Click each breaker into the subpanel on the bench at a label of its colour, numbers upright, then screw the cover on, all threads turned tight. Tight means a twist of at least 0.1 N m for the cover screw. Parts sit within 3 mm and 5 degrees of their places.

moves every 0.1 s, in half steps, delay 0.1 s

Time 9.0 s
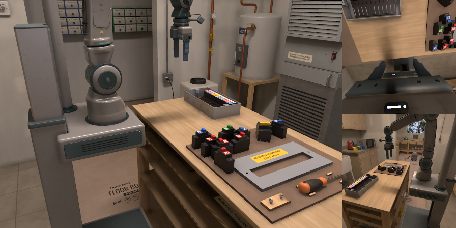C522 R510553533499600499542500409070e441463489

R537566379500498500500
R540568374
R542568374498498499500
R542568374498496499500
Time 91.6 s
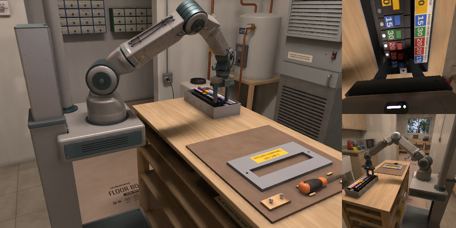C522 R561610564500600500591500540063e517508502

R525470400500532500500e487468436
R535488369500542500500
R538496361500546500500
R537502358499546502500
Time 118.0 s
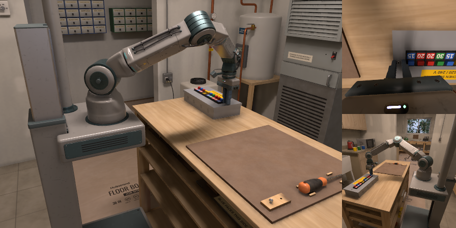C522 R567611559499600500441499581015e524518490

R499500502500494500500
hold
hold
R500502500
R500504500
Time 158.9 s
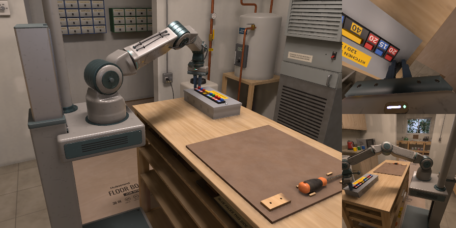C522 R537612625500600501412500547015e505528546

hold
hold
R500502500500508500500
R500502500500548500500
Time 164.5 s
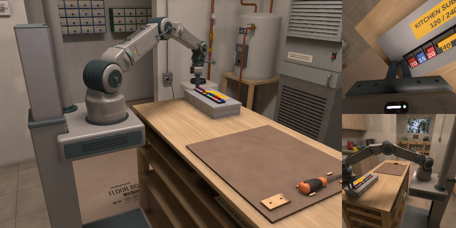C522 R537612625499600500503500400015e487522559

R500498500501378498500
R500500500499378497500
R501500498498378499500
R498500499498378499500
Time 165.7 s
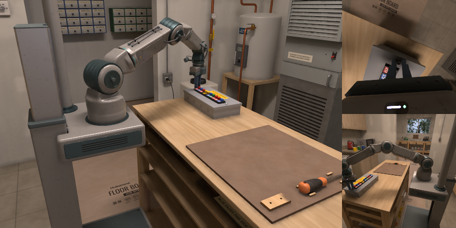C522 R537612625500600500551500586015e499525551

R501500498501378498500
R500500500501378498500
R500500500500378500500
R498500499498378499500
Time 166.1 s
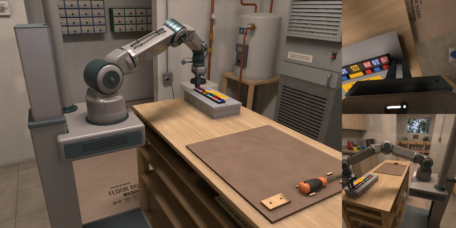C522 R537612625500600500468499595015e502526548

R500500500499386497500
R500500500501424498500
hold
hold
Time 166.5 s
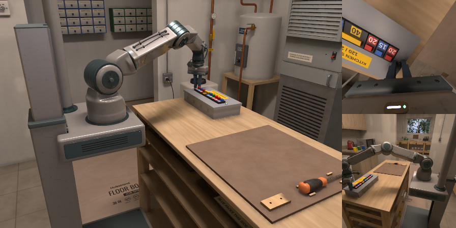C522 R537612625500600500412500548015e505528547

hold
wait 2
R500502500
R500504500500500500486
hold
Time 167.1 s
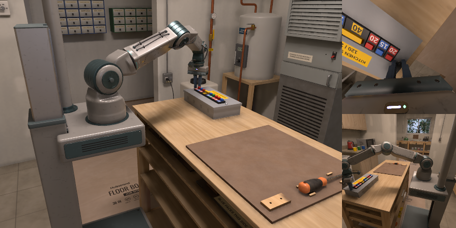C522 R537612625500600501412500547015e505528546

hold
hold
R500500500500508500500
R500500500499548502500
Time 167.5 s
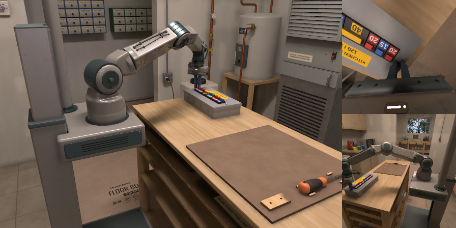C522 R537612625500600501412500547010e505528547

R500500500499592502500
R500500500500618500500
R500500500500624500500
R500500500502624501500
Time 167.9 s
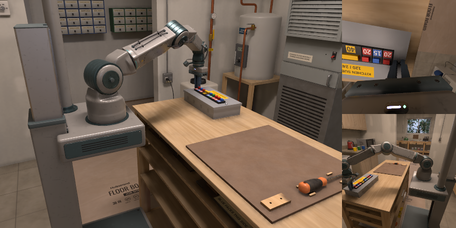C522 R537613625500600500447500585010e503527548

R500500500502624501500
R500500500501624503500
R499500502499624502500
R499500502499624502500
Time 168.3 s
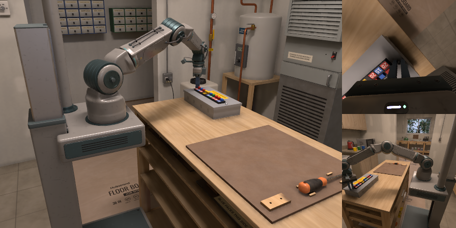C522 R537613625499600500531500595010e499525550

R499500502500624500500
R499500502502624501500
R501500503502624501500
R501500503499624502500
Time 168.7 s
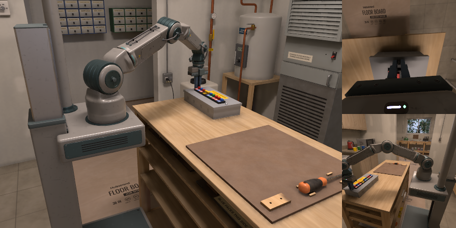C522 R537613625500600500593500537010e495523553

R501500503499624502500
R501500503502624501500
R501500503502624501500
R501500503502624501500
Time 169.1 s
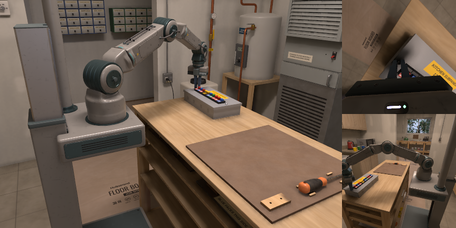C522 R537613625499600500588500453010e491523556

R501500503502624501500
R502500501500624500500
R502500501502624501500
R502502501502624501500
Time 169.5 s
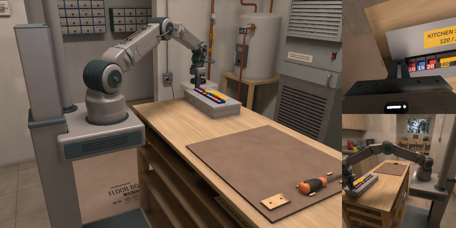C522 R537613625499600500520500402010e487522559

R502502501500624500500
R502502501499624502500
R502502501499624502500
R502502501500624500500
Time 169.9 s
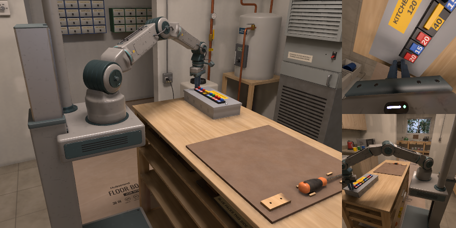C522 R537613625499600500438500421010e484523562

R502502501500624500500
R502502501500624500500
R500502500500624500500
R500502500501624503500
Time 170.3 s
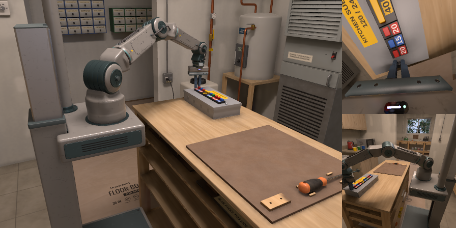C522 R537613625500600500400500497010e480525564

R500502500501616503500
R500502500500576500500
R500502500500532500500
R500502500500506500500
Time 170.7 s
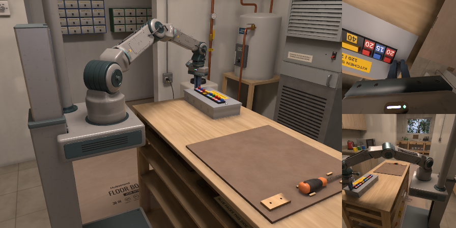C522 R537613625500600500426500567010e477526567

hold
R500502500500500500510
R500502500500500500505
R501504498
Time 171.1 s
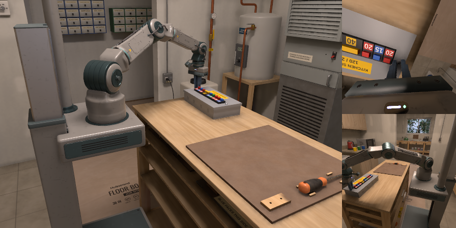C522 R537613625500600500427499568020e477526567

hold
R499502497500498500500
R500498500500488500500
R500494500500470500500
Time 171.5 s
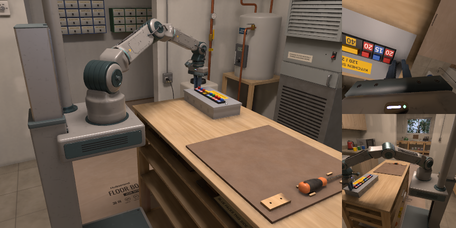C522 R537613625500600500425500566015e477526567

R500494500500434500500
R500496500500402500500
R500498500501382498500
R501498498501378498500
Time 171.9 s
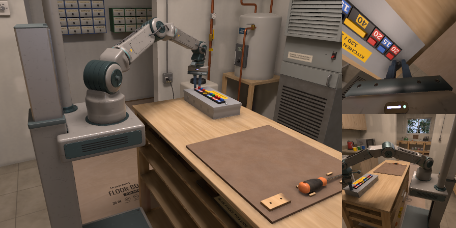C522 R537612625499600500402499522015e479525565

R498498499501378498500
R500500500499378497500
R500500500499378497500
R501500498500378500500
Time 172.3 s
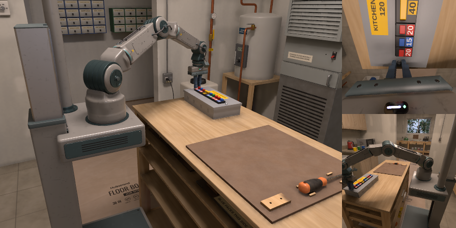C522 R537612625500600500420500440015e482523562

R501500498500378500500
R501500498500378500500
R499500502501378498500
R500500500499378497500
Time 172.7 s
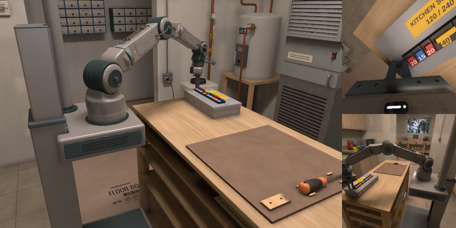C522 R537612625499600500493500400015e486522560

R501500498499378497500
R498500499498378499500
R500500500500378500500
R500500500500378500500
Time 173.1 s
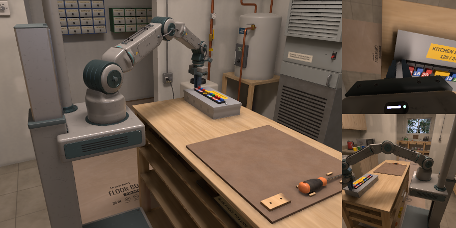C522 R537612625500600500571500429015e490522557

R501500498501378498500
R500500500501378498500
R500500500499378497500
R500500500498378499500
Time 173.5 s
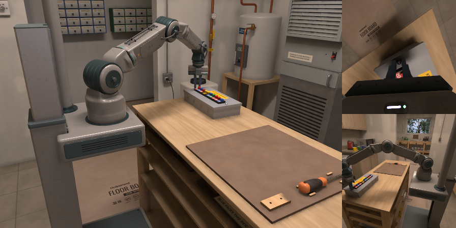C522 R537612625499600501600500507015e494522554

R498498499498378499500
R501498498500378500500
R500500500501378498500
R500502500501378498500
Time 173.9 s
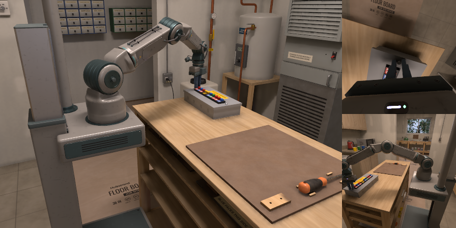C522 R537612625499600500560500580015e498524551

R500500500501378498500
R501500498500378500500
R500500500498378499500
R500500500499378497500
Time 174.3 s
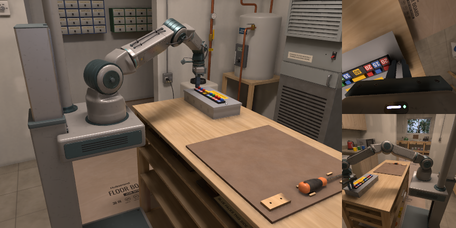C522 R537612625499600500478500598015e501526549

R500500500501378498500
R499500497500386500500
R500500500500426500500
R500500500500468500500
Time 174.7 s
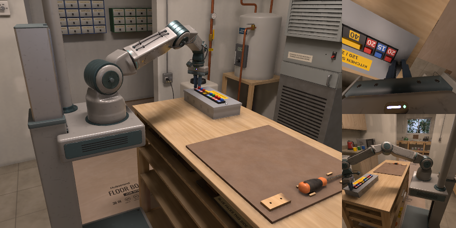C522 R537612625500600500414500551015e504528547

hold
hold
R500504500
R499506502
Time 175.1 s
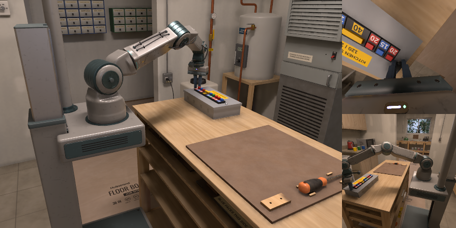C522 R537612625500600500411499546015e505528546

R500506500
R500504500500502500485
hold
R500504500500500500500
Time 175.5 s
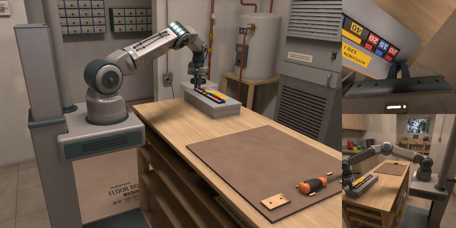C522 R537613625500600500411500547010e505529547

hold
R500504500500508500500
R500504500500548500500
R500504500499592502500
R500504500501620503500
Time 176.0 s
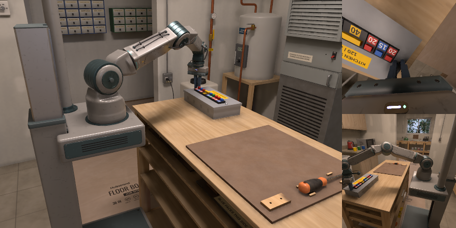C522 R537613625500600500418500557010e504528547

R500504500502626501500
R500504500500626500500
R500506500499626502500
R500506500499626502500
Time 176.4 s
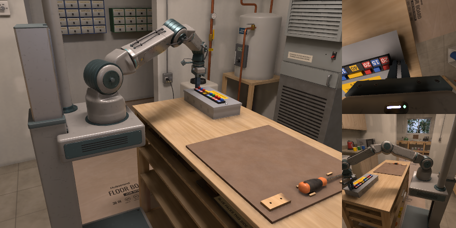C522 R537613625500600500498500600010e500526550

R500506500499626502500
R500506500500626500500
R502506501500626500500
R502506501502626501500
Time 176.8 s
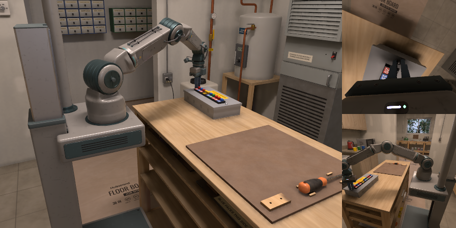C522 R537613625500600500568500573010e497524552

R502506501502626501500
R502506501502626501500
R502506501499626502500
R502506501499626502500
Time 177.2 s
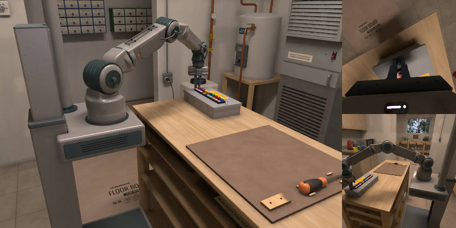C522 R537613625500600500600500495010e494523554

R502506501500626500500
R502506501502626501500
R502508501502626501500
R502508501502626501500
